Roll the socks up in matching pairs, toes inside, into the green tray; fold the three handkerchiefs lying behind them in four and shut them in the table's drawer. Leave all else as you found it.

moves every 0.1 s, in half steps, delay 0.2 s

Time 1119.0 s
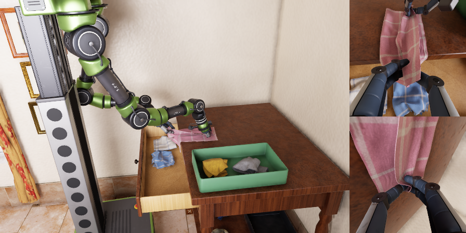C526 R538688581530572563488438577000t500495646i512502647m488505648e448623511 L486688584571570496491503400000t500498640i512495645m488494645e365625592

Rt500514492i500489494m500488494 Lt500484490i500518490m500518491
R500496498t500508496i500495497m500493496 Lt500496498i500508495m500508496
R499496496t500493499i500509499m500506499 Lt500512504i500495500m500496501
R499494494t500497500i500505500m500502499 L499498496t500515506i500493501m500494502
R498496490t500488500i500514499m500510499 L499498494t500522506i500487501m500488502
R498496488t500494500i500507500m500505500 L499498492t500514504i500492501m500492501
R498498486t500491500i500510500m500509500 L497500491t500508501i500493500m500493500
R500500488 L495502491t500502500i500497500m500497500
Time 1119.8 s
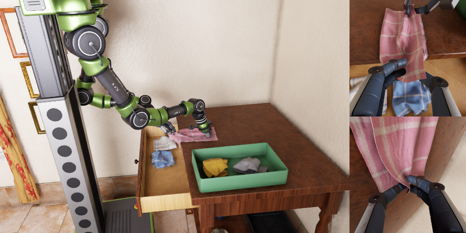C526 R538687580531572563488438577002t500490645i512508646m488509646e448623510 L486688584571570496491503400007t500512645i512488646m488488646e365625593

R500500488 L494504489i500499500m500499500
R500500486 L492504489
R500500484 L488502486
R501500482t500498500i500502500m500502500 L484502485t500502500i500498500m500498500
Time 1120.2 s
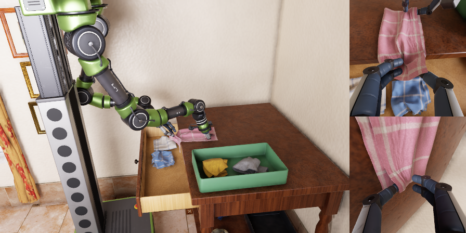C526 R538687578531572563488438577019t500482645i512518646m488517646e448624509 L486688582571570496491503400021t500520646i512482646m488482646e365625594

R501500480m500502500 L480500485
R503500480 L478500485
R503498478 L476498484
R503496478 L472496482
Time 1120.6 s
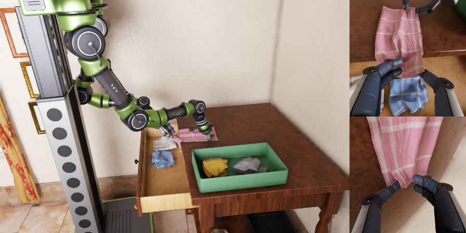C526 R538687576530572563488438577022t500480645i512519646m488519646e447624508 L484688580571570496491503400023t500521646i512481646m488481646e363625595

R503494478 L468494483
R505492479 L466490483
R505490479 L466488483
R507488481t500497500i500503500m500503500 L468486483t500503500i500497500m500497500
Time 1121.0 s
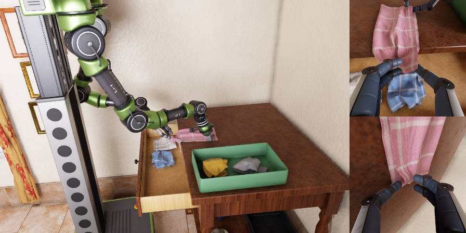C526 R539687573530572563488438577023t500479645i512520647m488520646e447625507 L480688578571570496491503400024t500521646i512480647m488480647e359623597

R507482483 L470482485
R508474485t500497500m500503500 L474478486
R510462485 L475474488
R512450486 L477468489
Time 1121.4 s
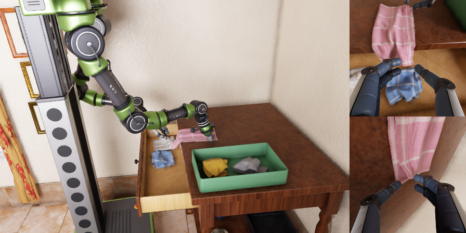C526 R540686570530572563488438577027t500477645i512522647m488521646e446625506 L475686575571570496491503400028t500523646i512478647m488478647e355621599

R514436488 L479462489
R516428488 L481456489
R515424492 L485454490
R515426494 L487456492
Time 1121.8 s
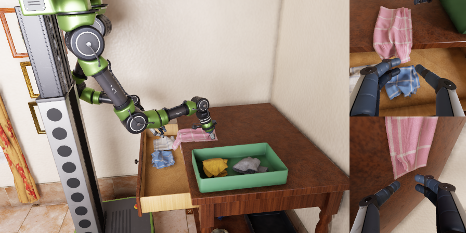C526 R542679568530572563488438577030t500476645i512523647m488523646e447625505 L471682574571571496491503400030t500524646i512477647m488477647e351618602

R513434496 L489462494
R511444496 L492468497
R507462497 L494478497
L496488497
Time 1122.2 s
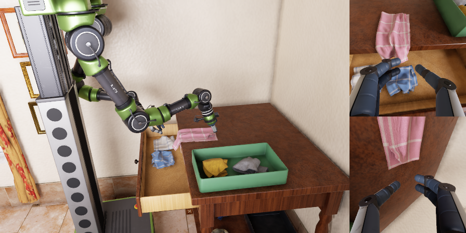C526 R545668567531572563488438577030t500476645i512523647m488523646e449624505 L470675573571570496491503400030t500524646i512477647m488477647e348616605

hold
hold
hold
hold
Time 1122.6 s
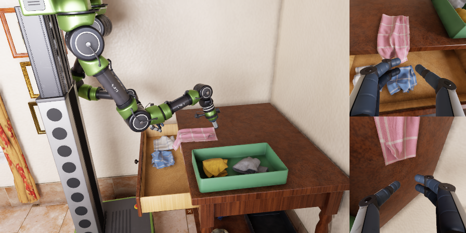C526 R546663566530572563488438577030t500476645i512523647m488523646e450624506 L469673572571570496491503400030t500524646i512477647m488477647e347616605

hold
hold
hold
B495499500
B483495500
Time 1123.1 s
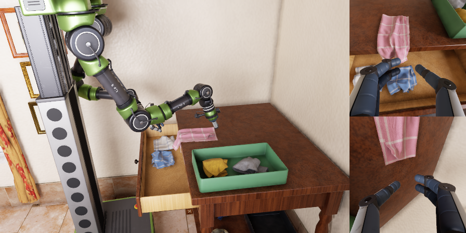C526 R546663566530572563488438577030t500476645i512523647m488523646e450624506 L469673572571570496491503400030t500524646i512477647m488477647e347616606

B467491500
B455487500
B449486500
B451487500
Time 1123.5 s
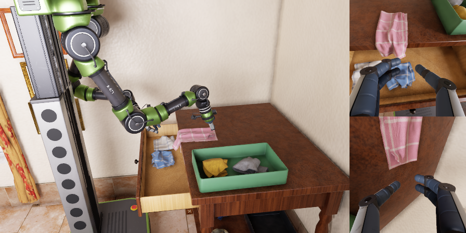C526 R538664563530572562488438578030t500476645i512523647m488523646e444624503 L462673569570571495491502400030t500524646i512477647m488477647e341616603

B460489500
B476493500
hold
hold
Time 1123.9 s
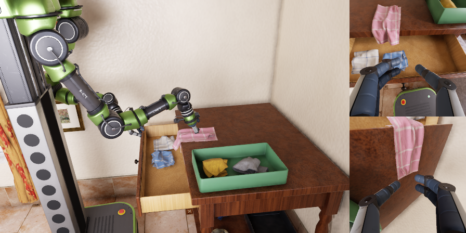C526 R518662554531571563487438577030t500476645i512523647m488523646e425624495 L441672560571570496491503400030t500524646i512477647m488477647e322616595

hold
hold
hold
hold
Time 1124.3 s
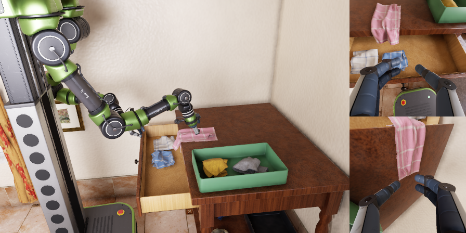C526 R520664555530572562488438577030t500476645i512523647m488523646e424624494 L443673561571571495491502400030t500524646i512477647m488477647e321616593

hold
hold
hold
hold
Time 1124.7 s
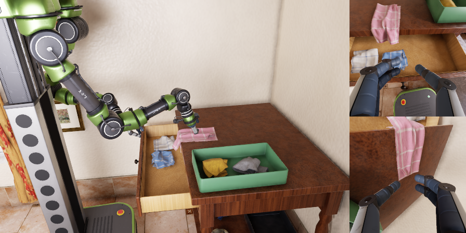C526 R518663554531572563487438577030t500476645i512523647m488523646e424624494 L442672560571570496491503400030t500524646i512477647m488477647e320616594

hold
hold
hold
hold
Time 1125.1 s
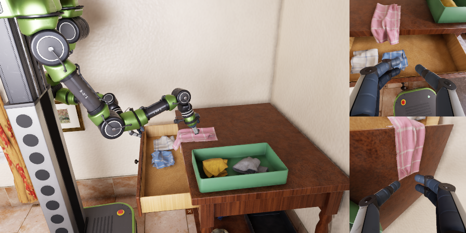C526 R519663554530572563488438577030t500476645i512523647m488523646e424624494 L442673560571570496491503400030t500524646i512477647m488477647e321616594

R508488489502504498500t500495500i500505500m500505500 L502500500502502498500t500506500i500493500m500493500
R517476478505508497500 L504500501506504499500t500515500i500485500m500485500
R530460464505512495500 L508500503510506498500t500522500i500478500m500478500
R535450455507516495500 L510498503512508498500t500526500i500474500m500474500
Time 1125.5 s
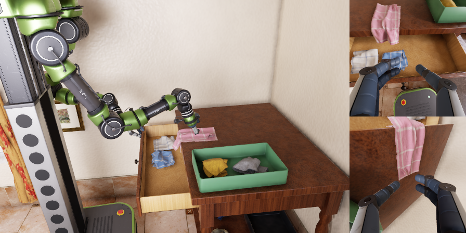C526 R519663554531571563488438577034t500474645i512525647m488525646e424624494 L442673561571570496491503400036t500527646i512474647m488474647e321616594

R543438444507518493500 L511498506517510496500t500527500i500472500m500472500
R548430432509522491500 L515500506519512495500t500522499i500477499m500477499
R553420419512526490500 L517500509521514495500i500486499m500486499
R554414407512528490500 L521500509523514493500
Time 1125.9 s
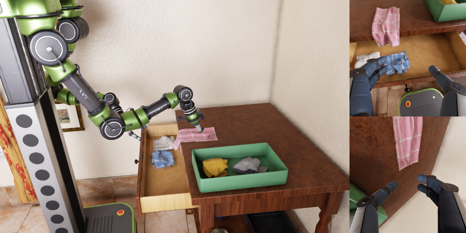C526 R525655547538568562492435576040t500471645i512528647m488528646e425624492 L444673561572569497487510401097t500558646i512444647m488444647e322617593

R552414396512530490500 L523500511525516494500
R549418390512532490500 L525502512527516494500
R543428385512532490500 L524502514529516494500
R539442385511532492500 L526502514529516494500
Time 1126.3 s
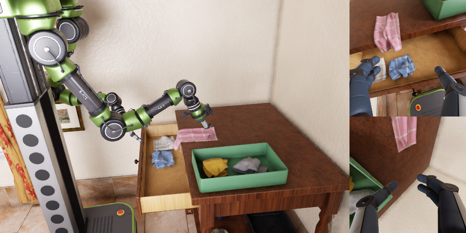C526 R534642533551562560500431572040t500471645i512528647m488528646e427623489 L448673563574567500479523405115t500567645i512434647m488435647e325619593

R536458382511530494500 L526502516529516494500
R532474381510530498500 L526502516527518492500
R528484381510530499500 L526502516527518494500
R522490380510530499500 L528502516527518494500
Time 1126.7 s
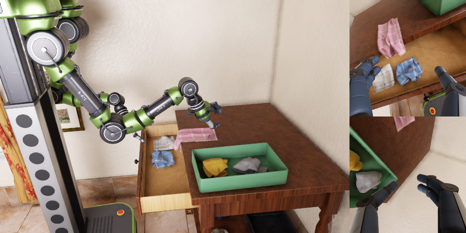C526 R541633515563556554509426567040t500471645i512528647m488528646e429623484 L452673565576564503472538412115t500567645i512434646m488434647e329621592

R518494377510530499500 L528502518527516494500
R514496377510532499500 L528504518527516492500
R510498378510532499500 L529504521529516492500
R506498378510532499500 L529504521529516494500
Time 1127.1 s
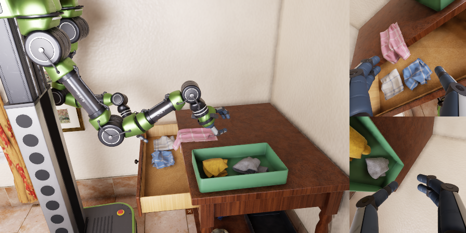C526 R545632496571553546519423561040t500471645i512528647m488528646e430623478 L456674568579561505466551421115t500567645i512434646m488434647e333623591

R502498379510530498500 L529506523529516494500
R500498379510530498500 L531508525527518494500
R496498378510530498500 L532510527527518494500
R492498377510530498500 L532512529527518494500
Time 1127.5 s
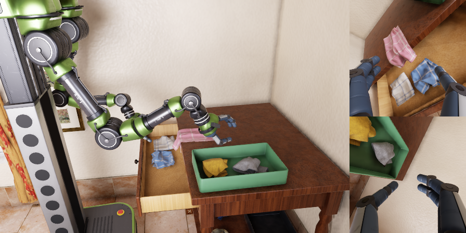C526 R547632477578550537528419552040t500471645i512528647m488528646e429623473 L461674571582557507461564433115t500567645i512434646m488434647e336625590

R488500379510530498500 L534514529527516494500
R484500378511530496500 L534516529527516492500
R479500380511530496500 L534518529527516492500
R475500381511530496500 L534520529529516492500
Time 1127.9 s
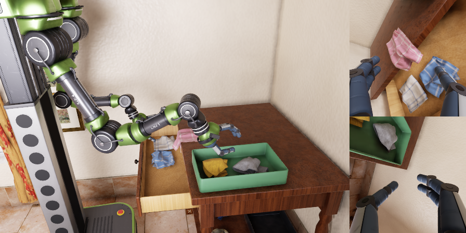C526 R546632458584548527534416542040t500471645i512528647m488528646e428623468 L467676576584553507458574447115t500567645i512434646m488434647e341626588

R473502383509530495500 L534522527529516494500
R469502384509530493500 L534524527527516494500
R467502384509532491500 L535526525527518494500
R462502385509532491500 L533526523527518494500
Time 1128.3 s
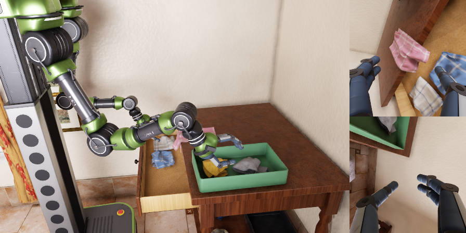C526 R543632439588544516538413532040t500471645i512528647m488528646e425624464 L472680580587549507457582463115t500567645i512434646m488434647e345628587

R458502387509530491500 L532530519527516494500
R458500391509530491500 L532534517525516494500
R456500398510528489500 L528542514523514495500
R459500409508526489500 L525548512521512495500
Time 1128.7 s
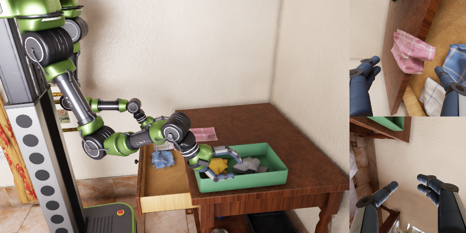C526 R538633421592540503538410521040t500471645i512528647m488528646e422625460 L478684583589545506457588479115t500567645i512434646m488434647e350629586

R461502421507522491500 L523552509517510496500
R464500432505520493500 L519552509515508496500
R468500443505518493500 L515546506512508498500
R475500454503514494500 L511538506510506498500
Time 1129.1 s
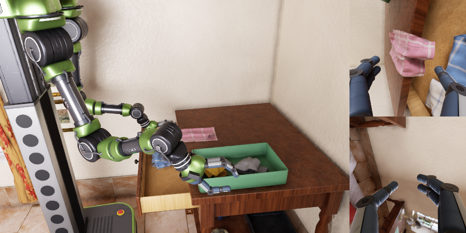C526 R532633406593535492536407511040t500471645i512528647m488528646e418625457 L482691585591542504458590492115t500567645i512434646m488434647e355630586

R482498471 L506524503
hold
R495498495500502498500
hold
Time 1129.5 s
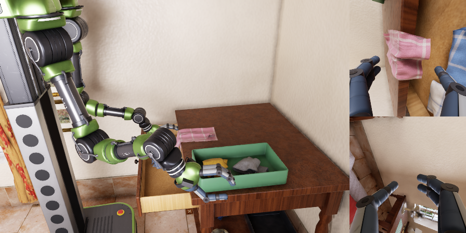C526 R528633399593533486534406507040t500471645i512528647m488528646e416626456 L484697586591541504459591498115t500567645i512434646m488434647e358631586

L498500502
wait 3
R497496504 L500500502
L499500504
hold
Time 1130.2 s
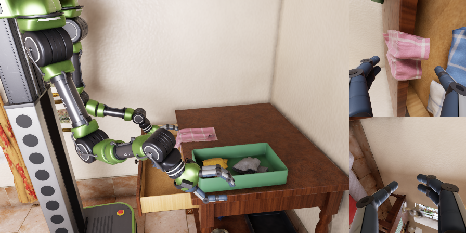C526 R528633398594532486533406507040t500471645i512528647m488528646e416626456 L484697586591541504459591498115t500567645i512434646m488434647e359631586

R497498504
hold
hold
hold
L502502500t500499500i500501500m500501500
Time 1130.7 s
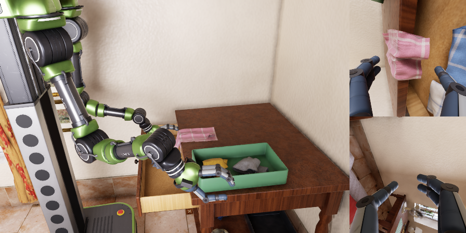C526 R528633399594532486533406507040t500471645i512528647m488528646e416626456 L485698586591541504459591498115t500567645i512434646m488434647e359631586

L504504501
L510506501
L514508502
L518508503
L520510501m500499500
